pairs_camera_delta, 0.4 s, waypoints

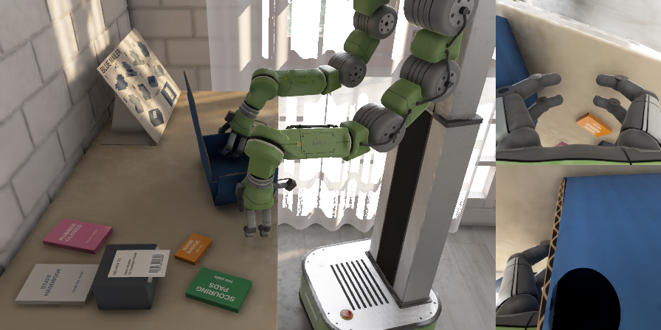R -77 -37 1407, -50 79 36, 23 52 -82, 17, tips 18 -17 130, 18 16 129, -18 16 129, -18 -17 129. L 7 137 1106, -13 70 70, 19 71 -68, 46, tips 18 31 130, 18 -31 130, -18 -31 131, -18 31 130. Base. Camera 754, -2 -84 -55

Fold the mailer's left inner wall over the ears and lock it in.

R: position x=+0 y=+12 z=+11 rotation rx=+0.0 ry=-0.9 rz=+2.0 grip=+3 thumb thumb_x=+0 thumb_y=-1 thumb_z=+0 index index_x=+0 index_y=+2 index_z=+2 middle middle_x=+0 middle_y=+2 middle_z=+2 ring ring_x=+0 ring_y=-1 ring_z=+1 | L: position x=-7 y=-27 z=+10 rotation rx=+0.8 ry=-0.7 rz=+1.0 grip=-1 thumb thumb_x=+0 thumb_y=+0 thumb_z=+0 index index_x=+0 index_y=+0 index_z=+0 middle middle_x=+0 middle_y=+0 middle_z=+0 ring ring_x=+0 ring_y=+0 ring_z=+0 | base forward=+0 left=+0 turn_left=+0.0
